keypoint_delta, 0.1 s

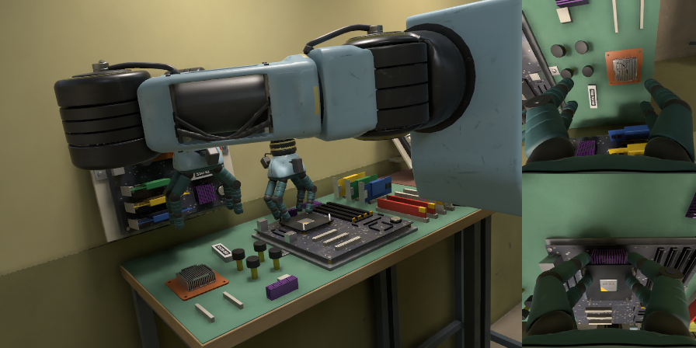R 40 305 938, 5 100 -7, 82 0 57, 49, tips 18 -33 131, 19 33 131, -19 32 131, -19 -32 131. L -126 224 734, 0 100 0, -90 0 -45, 95, tips 19 56 131, 19 -55 131, -19 -56 131, -19 56 131. Base. Camera 350, -2 22 98, 99 11 0

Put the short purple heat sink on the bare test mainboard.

R500495499504499503497499498i500500500m500500500r500501500 L500500500496500498504500502t500500500i500500500m500500500r500499500 B500500500
